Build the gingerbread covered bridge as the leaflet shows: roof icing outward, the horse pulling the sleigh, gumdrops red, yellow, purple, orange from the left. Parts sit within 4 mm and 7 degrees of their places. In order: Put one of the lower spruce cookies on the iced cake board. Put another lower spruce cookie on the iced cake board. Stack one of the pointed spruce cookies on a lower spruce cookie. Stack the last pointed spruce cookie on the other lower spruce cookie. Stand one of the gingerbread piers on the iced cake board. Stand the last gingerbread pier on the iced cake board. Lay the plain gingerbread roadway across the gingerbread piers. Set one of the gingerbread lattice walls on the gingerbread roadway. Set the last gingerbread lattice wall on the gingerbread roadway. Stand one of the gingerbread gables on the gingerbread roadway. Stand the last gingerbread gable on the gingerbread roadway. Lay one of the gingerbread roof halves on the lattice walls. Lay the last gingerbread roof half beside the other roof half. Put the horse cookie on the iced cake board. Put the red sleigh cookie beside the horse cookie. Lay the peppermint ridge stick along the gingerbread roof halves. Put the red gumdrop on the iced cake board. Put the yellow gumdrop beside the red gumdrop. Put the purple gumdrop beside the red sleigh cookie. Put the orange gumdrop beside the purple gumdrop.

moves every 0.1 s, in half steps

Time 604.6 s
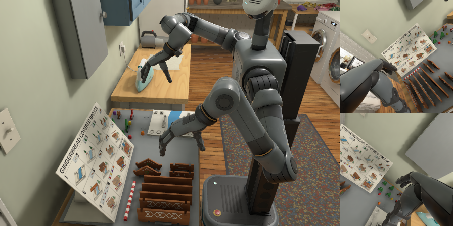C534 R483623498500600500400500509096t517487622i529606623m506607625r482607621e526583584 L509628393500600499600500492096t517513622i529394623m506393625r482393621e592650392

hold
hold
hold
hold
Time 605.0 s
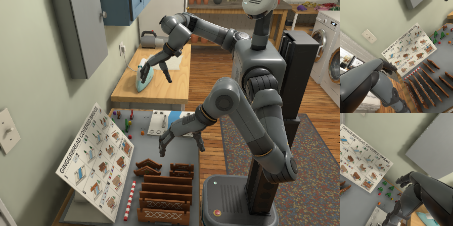C534 R483624497500600500400500509096t517487622i529606623m506607625r482607621e525583584 L509628392500600499600500492096t517513622i529394623m506393625r482393621e592650392

R504502502 L504502500 B500500500
Rr500497501
Rr502477499
Rr505443481
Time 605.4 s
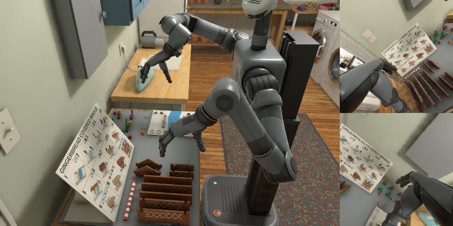C534 R483624498500600500400500509096t517487622i529606623m506607625r484590622e525583584 L509628392500600499600500492096t517513622i529394623m506393625r482393621e592650392

Rr504441456
Rr502463451
hold
hold
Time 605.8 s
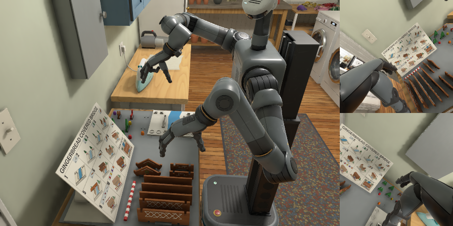C534 R483624498500600500400500509096t517487622i529606623m506607625r487540571e525583584 L509628392500600499600500492096t517513622i529394623m506393625r482393621e592650392

Rr500500494
R504502497495502497500t500504501i500497501m500496500 L500502504500502500500
R506504489481504490500t500509502i499491501m500491500 L490510518500506500500e500474484
R505508482465508481500t500510501i499489501m500488500 L477518533500514500500e512462477
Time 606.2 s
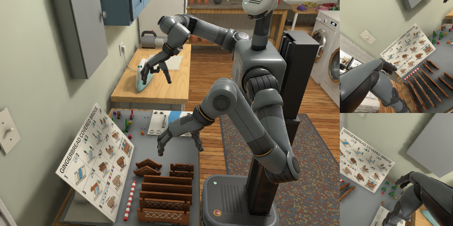C534 R483624495505599490401506510090t517493623i528599625m506601625r487540567e525585585 L507629395500600499599500489096t517513622i529394623m506393625r482393621e593649391

R506512476452512472500t500512501i499488500m500488500 L462530552500522500500e507452474
R509514471442516464500t500512500i499489500m500488500 L452538567502528501500e485458478
R507512470438520459500t500511500i499489500m500488500 L443542576502532501500
R506506472440522456500t500512500i499489500m500488500 L439544579501532503500e439480487
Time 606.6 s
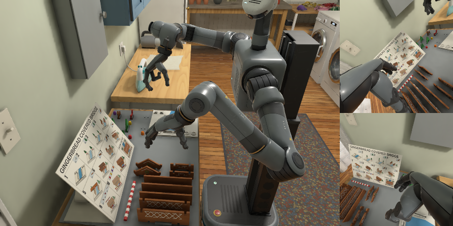C534 R485626488527581448409539514061t517508624i527584625m506585625r487540567e525598591 L495637409501600499595499468096t517513622i529394623m506393625r482393621e593643388

R505502473443524453500t500512500i499489500m500488500 L438544580501534503500e427486492
R504498475447526451500t500511500i499488500m500488500 L440544581501534503500e420482496
R503494477450526450500t500509500i499488500m500488500 L440542581501534503500
R499494481451528448500t500509500i499489500m500489500 L441542579504534502500
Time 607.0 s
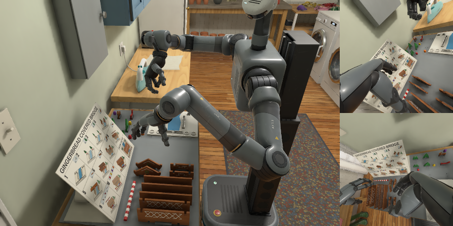C534 R485623481536541416433574507033t517520624i526570625m506570625r487540567e526614595 L481647427501600499583499445096t517513622i529394623m506393625r482393621e580641387

R495492484454530446500t500510500i499494500m500495500 L445540572504530502500
R494490485455528444500t500500499 L452534563501526503500
R492490486458528443500t501511497i499492498m500493498r500500499 L465524547501520503500
R490490490461528442500t500502500i500499500m500498500r500500501 L479516530501512503500
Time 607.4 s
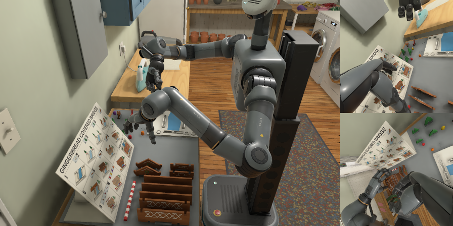C534 R482620477524497403471595490016t517529622i525562624m506563624r487540566e529628595 L470654439501600499573499431096t517513622i529394623m506393625r482393621e567638388

R489490492462528441500t500508499i500496499m500497499r500500499 L495508513501506503500
R486490492462528441500t499496501i500503501m500502501r500500501
R482490495464526440500t499499501
R479492498465526438500 L503500499
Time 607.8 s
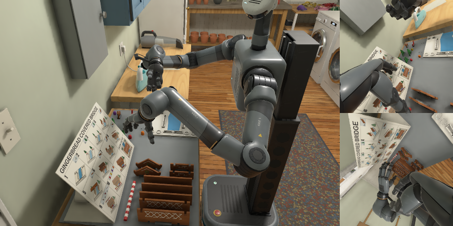C534 R477616476494466406511593465018t517529624i525564625m506564625r487540567e533639593 L470654440500600500571500430096t517513622i529394623m506393625r482393621e566639389

R475496500465526438500i500501500
R474496502466524436500
R473496504466524436500
R472498505468524437500
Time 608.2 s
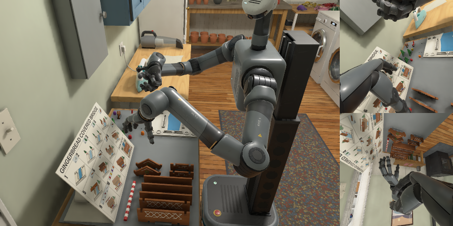C534 R470615477462455419540571442018t516529624i525564625m506564625r487540567e537648591 L470654440500600500571500430096t517513622i529394623m506393625r482393621e566639389

R471502507468524437500
R468506508467524434500
R467510510467522434500
R473508508471520444500
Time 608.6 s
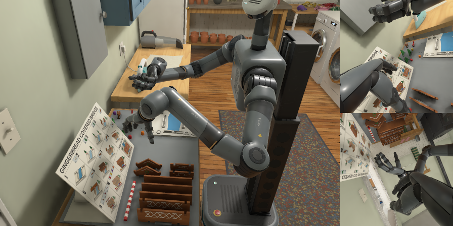C534 R460617479425468441553525419018t516529624i525564625m506564625r487540567e539652590 L470654440500600500571500430096t517513622i529394623m506393625r482393621e566639389

R486504504485512469500
hold
R504500502500500500500
R504500500
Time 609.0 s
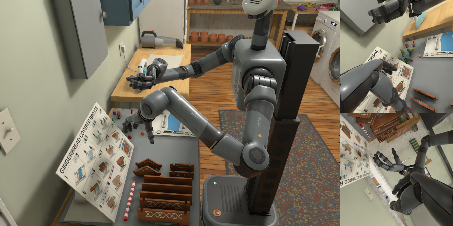C534 R459617480421473445552517416018t516529624i525564625m506564625r487540567e539652590 L470654440500600500571500430096t517513622i529394623m506393625r482393621e566639389

hold
hold
R505500498 L508502498
R507500499
hold
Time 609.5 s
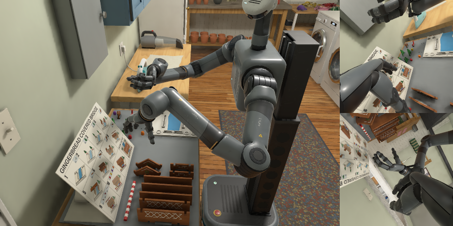C534 R459617480421472445552517416018t516529624i525564625m506564625r487540567e539652590 L470654440500600500571500430096t517513622i529394623m506393625r482393621e566639389

hold
hold
R488508505485510474500
R472514510470520445500
R466518513466522436500
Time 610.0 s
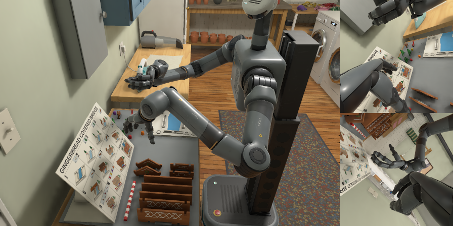C534 R455619481413484454547497412018t516529624i525564625m506564625r487540567e539651591 L470654440500600500571500430096t517513622i529394623m506393625r482393621e566639389

R467518514466524436500
R469524515466526436500
R470526513466526436500
R472528514466526436500
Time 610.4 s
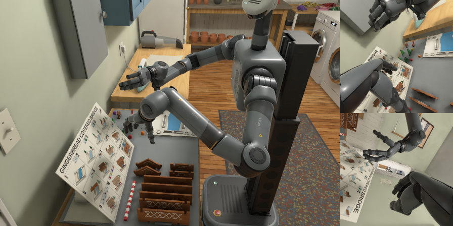C534 R447626485406520471519457412018t516529624i525564625m506564625r487540567e534640596 L470654440500600500571500430096t517513622i529394623m506393625r482393621e566639389

R471530516467526439500
R475534516467528439500e476464485
R478538515467532439500
R480540516467534439500
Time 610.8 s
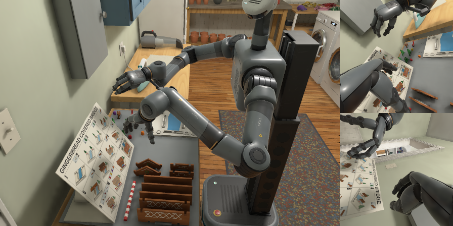C534 R441634489419556480475437427018t516529624i525564625m506564625r487540567e530631596 L470654440500600500571500430096t517513622i529394623m506393625r482393621e566639389

R482544516467534439500
R485546515469536440500
R487546516472538442500e482492465
R490548515472538442500e482492463
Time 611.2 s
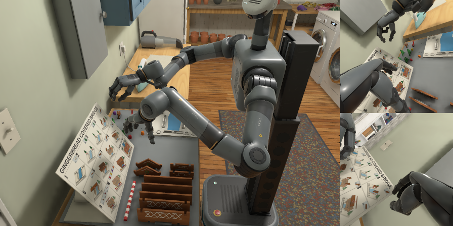C534 R437646493447583482430445455018t516529624i525564625m506564625r487540567e528630591 L470654440500600500571500430096t517513622i529394623m506393625r482393621e566639389

R494548515474540443500
R498550517477542442500
R501552514480544444500
R504558514483542448500
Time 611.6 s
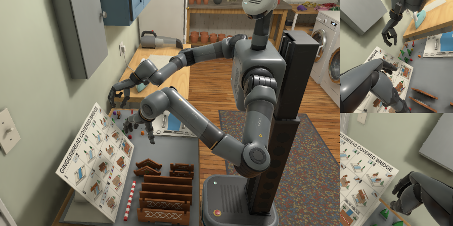C534 R436657496481595477403478490018t516529624i525564625m506564625r487540567e526631584 L470654440500600500571500430096t517513622i529394623m506393625r482393621e566639389

R505568512485536456500
R502580508492522473500
R502586505e503524474
R504588502e507526479
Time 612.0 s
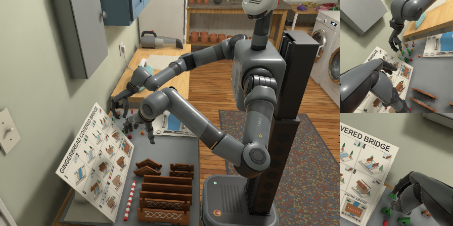C534 R437674498498596472400500509018t516529624i525564625m506564625r487540567e526636579 L470654440500600500571500430096t517513622i529394623m506393625r482393621e566639389

R504584502e507528474
R504570500e505522473
R504550502
R504526500
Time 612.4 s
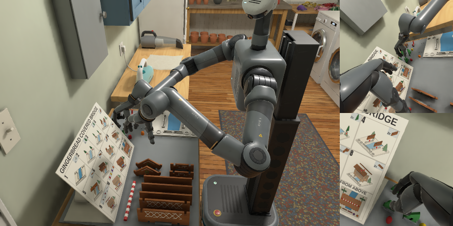C534 R437689498497596473400500508018t516529624i525564625m506564625r487540567e528642577 L470654440500600500571500430096t517513622i529394623m506393625r482393621e566639389

R504510500
hold
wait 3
R504500502
R503500504
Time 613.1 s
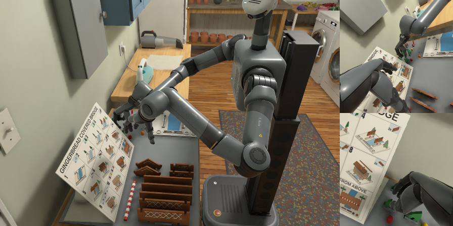C534 R437690498497596473400499508018t516529624i525564625m506564625r487540567e529642577 L470654440500600500571500430096t517513622i529394623m506393625r482393621e566639389

hold
hold
hold
R507516499500502500500
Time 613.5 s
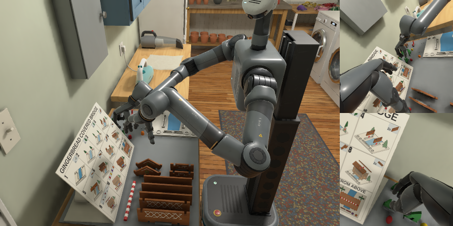C534 R437691498497596472400499509018t516529624i525564625m506564625r487540567e529642577 L470654440500600500571500430096t517513622i529394623m506393625r482393621e566639389

R508530498
R507540499
R504542500
R504540500
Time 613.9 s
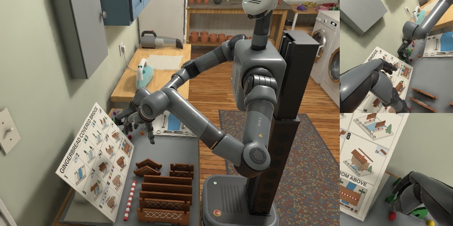C534 R437698498497596473400499509018t516529624i525564625m506564625r487540567e530645575 L470654440500600500571500430096t517513622i529394623m506393625r482393621e566639389

R504534500t500504500i500497500m500497500
R504522500t500506500i499494500m500495500
R504510500t500506500m500495500
Rt500506500i499494500m500494500
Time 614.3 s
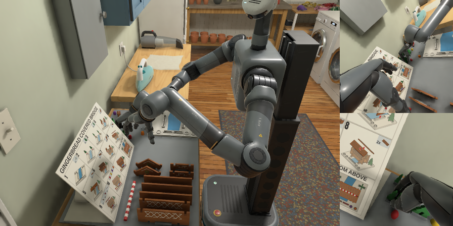C534 R437703498497596473400499509007t516535624i525559625m506559625r487540567e531647574 L470654440500600500571500430096t517513622i529394623m506393625r482393621e566639389

Rt500506500i499494500m500494500
Rt500504500i499494500m500494500
Rt501504499i500498499m500498499r500500499
Rt501509496i500496498m500497497r500500498
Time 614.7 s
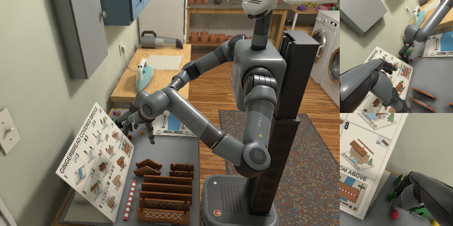C534 R437703498497596473400499509004t516536625i524556625m506557626r487540567e531647574 L470654440500600500571500430096t517513622i529394623m506393625r482393621e566639389

Rt502514495i500495497m500495496r500500497
Ri500494497r500500497
Rm500494497r500500497
Rr500500497
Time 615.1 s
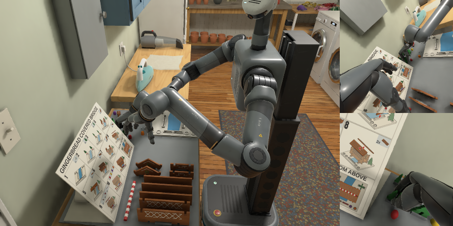C534 R437703498497596473400499509003t516538624i524557625m506557625r487540563e531647574 L470654440500600500571500430096t517513622i529394623m506393625r482393621e566639389

Rr500500497 Lr500502500
Lr502520501
Rr500500497 Lr504551488
Lr505561459
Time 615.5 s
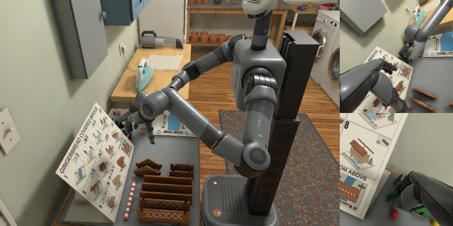C534 R437703498497596473400499509003t516538624i524557624m506557625r487540559e531647574 L470654440500600500571500430096t517513622i529394623m506393625r485433616e566639389

Lr503542450
Rr500501498
hold
Lr500500494
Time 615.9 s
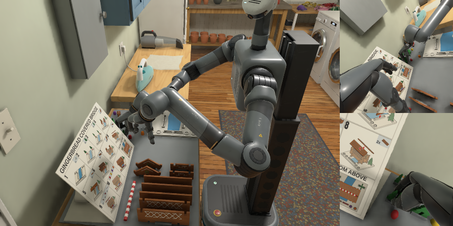C534 R437703498497596473400499509003t516538624i524557624m506557625r487541557e531647574 L470654440500600500571500430096t517513622i529394623m506393625r487460571e566639389

R506498501r500502499 Lt500497501i500502501m500503500r500499495
R506484501 Lt500492502i499508501m500508500
R506466501e487480495 Lt500488502i499511501m500512500
R515448506500494500500e488476514 Lt500490501i499512500m500512500
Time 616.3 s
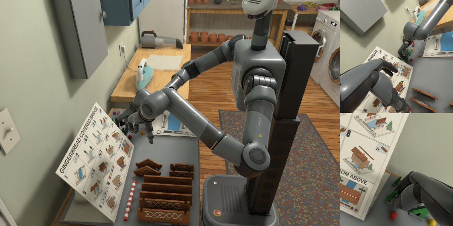C534 R438698498497596472400499509003t516538624i524557625m506557624r486543556e530646575 L470654440500600500571500430083t517503624i528404625m506403625r487459567e566639389

R530442516498486499500e495478534 Lt500489500i499511500m500512500
R559460534498472499500e512486566 Lt500491500i499512500m500512500
R588484552499458497500e528488590 Lt500490500i499512500m500512500
R600496559497450496500e538484598 Lt500490500i499511500m500512500
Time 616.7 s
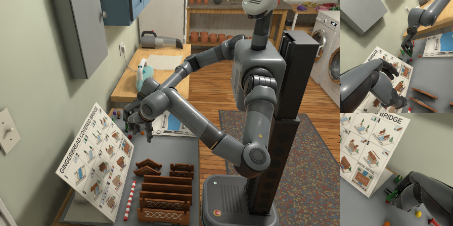C534 R452691506504596472401500485002t516538624i524557625m506557624r486543556e534643592 L470654440500600500571500430056t517491624i527419625m506418625r487459567e566639389

R602502560496448495500e542476591 Lt500491500i499512500m500512500
R603506558496450495500e542466582 Lt500491500i499512500m500512500
R603504558497450496500e541458572 Lt500491500i499511500m500512500
R603504558498448495500 Lt500490500i499506500m500505500
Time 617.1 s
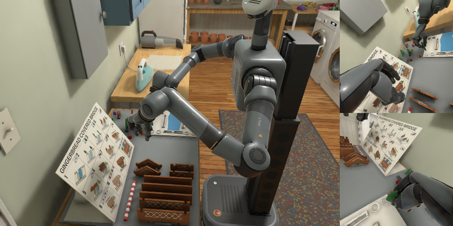C534 R474691519517595474414501449002t516538624i524557625m506557624r486543556e546637613 L470654440500600500571500430030t517480624i525433625m506433625r487459567e566639389

R603504558497448494500 Lt500489500i500504500m500504500
R603506558496448495500 Lt500492498i500506499m500505499r500500499
R603506558497448496500 Lt500498500i500501500m500502500r500501500
R603504558497448496500 Lt500495499i500502499m500502499
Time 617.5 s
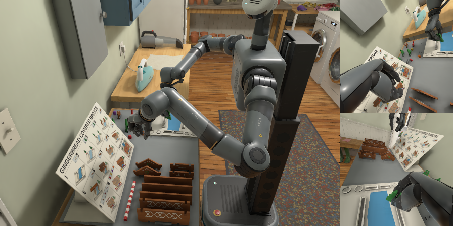C534 R496692532528594480440501420002t516538624i524557625m506557624r486543556e558626626 L470654440500600500571500430018t517472623i525437625m506437624r487460566e566639389

R604504556498450495500 Lt501485496i500506498m500506498r500500498
R602504555498450495500 Lt500499500i500498500m500499500r500499500
R601504557496448495500 Lr500500501
R596504554496452495500
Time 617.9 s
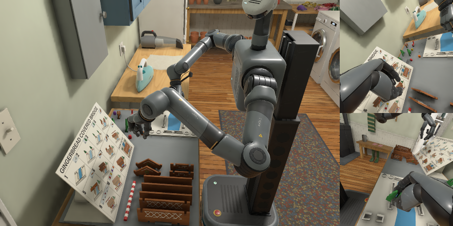C534 R515692543535593489469500405002t516538624i524557625m506557624r486543556e568619632 L470654440500600500571500430013t517467623i525437624m506438624r487460566e566639389

R586506547498458495500
R558516531500470496500
R532522517499484497500
R514518508
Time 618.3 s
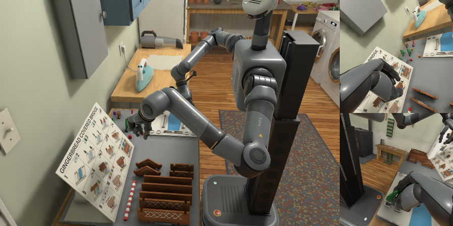C534 R529695551538592496491500400002t516538624i524557625m506557624r486543556e573618634 L470654440500600500571500430018t517470623i525436624m506436624r487460567e566639389

R505508503501498498500
hold
hold
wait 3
R503502499499500502500
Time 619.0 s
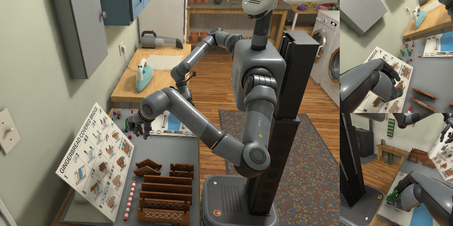C534 R529696551539592497492500400002t516538624i524557625m506557624r486543556e573618633 L470654440500600500571500430018t517470623i525436624m506436624r487460567e566639389

hold
R502502501
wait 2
R502502501
R499504502
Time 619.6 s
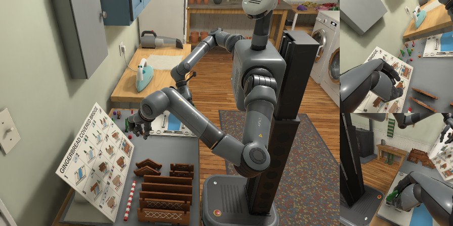C534 R528696551539592496492500400002t516538624i524557625m506557624r486543556e573618634 L470654440500600500571500430018t517470623i525436624m506436624r487460567e566639389

R498506504501498498500
R498508504
R499508502
R500510500
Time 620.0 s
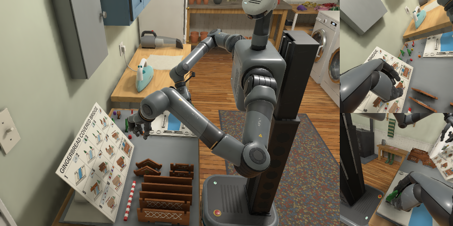C534 R527697552539592497493500400002t516538624i524557625m506557624r486543556e572620633 L470654440500600500571500430018t517470623i525436624m506436624r487460567e566639389

R500510500
R497508501
R497508501501500503500e478510490
R502510501502500508500
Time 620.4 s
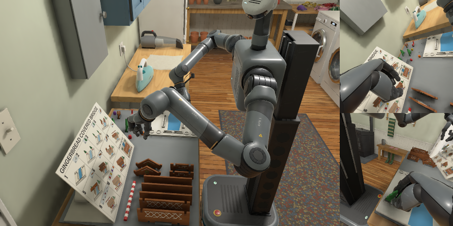C534 R527699552539592497493500400002t516538624i524557625m506557624r486543556e571620633 L470654440500600500571500430018t517470623i525436624m506436624r487460567e566639389

R507510499502500513500
R512510499501500514500
R509508500500502516500
R506504501
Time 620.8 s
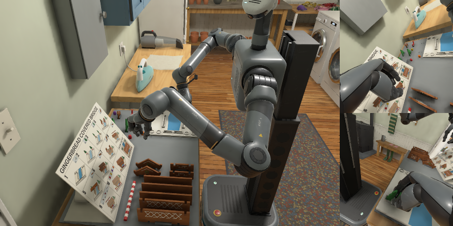C534 R528701552529596498492500400002t517538624i524557625m506557624r486543556e574618634 L470654440500600500571500430018t517470623i525436624m506436624r487460567e566639389

R504502500501500503500
hold
hold
Rt500508498i500496499m500497499 L504482502
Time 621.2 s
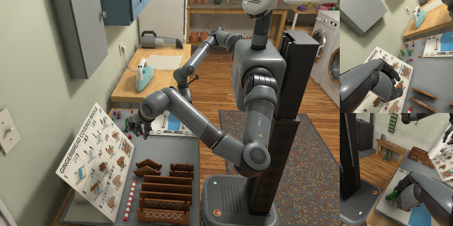C534 R528701552528596498492501400002t517538624i524557625m506557624r486543556e575618634 L470654440500600500571500430018t517470623i525436624m506436624r487460567e566639389

Rt500502500i500499500m500499500 L498462508500496500500
Rt500499500i500501500m500501500 L479454530499490502500
Rt500499500i500501500m500501500 L460458553497484501500
Rt500498500i500502500m500502500 L442474573496478503500
